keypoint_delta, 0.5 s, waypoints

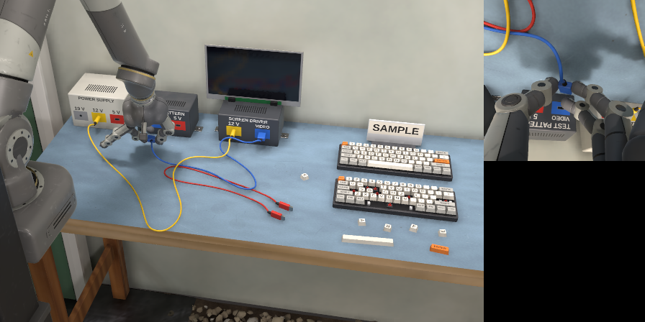R -246 943 1422, -1 92 39, -100 -2 1, 17, tips 0 -20 180, 30 121 160, 0 20 176, -30 6 175. Camera 1822, 0 58 81, 100 0 0

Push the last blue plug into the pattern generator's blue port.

R495501491499494509528495514t500507498i500500500m500489496r500500500
